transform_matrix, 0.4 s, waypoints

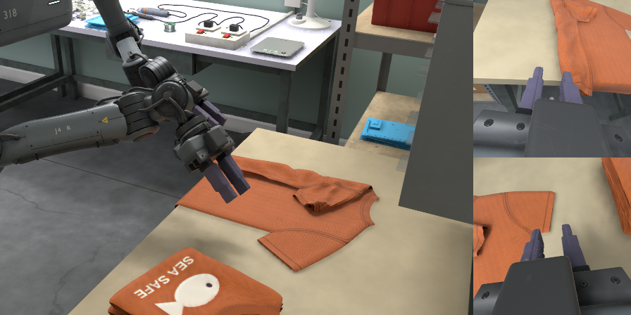R 651 -138 853, 74 -19 -64, -25 -97 0, 29. L 459 180 822, 90 -13 -42, -14 -99 0, 27. Base. Camera 971 -899 1366, -34 81 -47, 91 41 4
right matrix: 0.621 -0.254 0.742 0.651 -0.163 -0.967 -0.194 -0.138 0.767 -0.001 -0.642 0.853; gripper: 0.029
left matrix: 0.419 -0.142 0.897 0.459 -0.062 -0.990 -0.128 0.180 0.906 -0.002 -0.423 0.822; gripper: 0.027
base: 0.000 0.000 0.000

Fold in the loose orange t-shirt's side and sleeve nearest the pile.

right matrix: 0.470 0.074 0.880 0.550 0.033 -0.997 0.066 -0.119 0.882 -0.002 -0.471 0.842
left matrix: 0.647 0.040 0.761 0.553 0.288 -0.938 -0.195 0.146 0.706 0.345 -0.618 0.853
